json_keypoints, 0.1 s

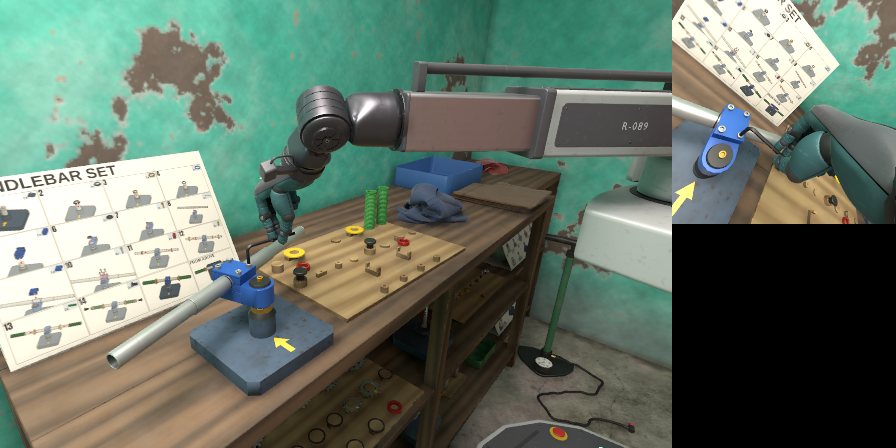R 399 627 174, 1 -9 -100, 98 19 0, 0, tips 15 41 122, 23 57 122, 6 55 123, -8 28 64, -17 31 56. Base. Camera -169 892 433, 78 -52 -36, -55 -83 2
{"arm": {"points": [397.0, 637.4, 293.6, 388.6, 625.3, 174.1, 408.7, 629.2, 174.0], "thumb": [14.5, 40.6, 121.9], "index": [22.7, 57.1, 121.6], "middle": [6.1, 55.1, 122.7], "ring": [-7.5, 28.4, 64.2], "little": [-16.7, 31.2, 56.4]}, "base": [0.0, 0.0, 0.000]}

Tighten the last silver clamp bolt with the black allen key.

{"arm": {"points": [398.7, 638.3, 295.0, 391.2, 625.7, 175.5, 410.6, 630.3, 175.4], "thumb": [16.2, 54.0, 116.3], "index": [22.9, 54.9, 121.3], "middle": [5.1, 44.9, 117.9], "ring": [-7.8, 28.3, 63.7], "little": [-16.3, 30.9, 57.4]}, "base": [0.1, 0.0, 0.000]}
